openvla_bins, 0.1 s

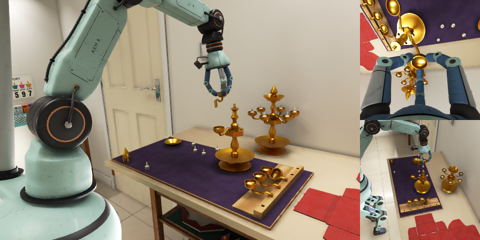R 156 -105 915, 19 96 19, -8 -18 98, 31, tips 0 -24 146, 19 11 145, -21 12 146. Base. Camera 418, -6 -97 -25

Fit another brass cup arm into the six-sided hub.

146 119 123 129 141 127 30 128 128 128 128 128 128 128 128 128 128 128 128
